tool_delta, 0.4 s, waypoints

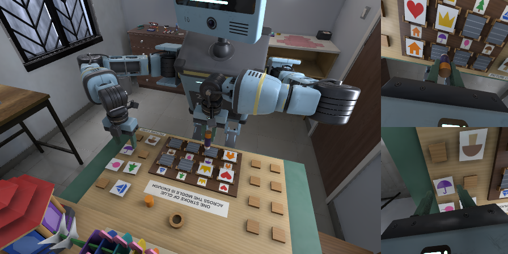R -243 523 517, 0 100 0, 97 0 -24, 58. L 75 479 514, 0 100 -1, -96 0 30, 24. Base. Camera 1434, 1 64 77, 100 -2 0

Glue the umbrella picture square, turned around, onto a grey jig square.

R500500512500500500500 L500500508500499500492 B499500500
